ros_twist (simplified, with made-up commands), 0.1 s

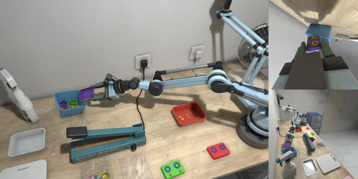R 670 -373 89, 86 -34 -38, 18 90 -39, 54. Camera 669 308 766, -20 -68 -71, -96 28 1

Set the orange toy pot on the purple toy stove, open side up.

twist: {linear: {x: -0.117, y: -0.023, z: 0.002}, angular: {x: 0.16, y: 0.06, z: -0.02}}
gripper: {position: 0.048}
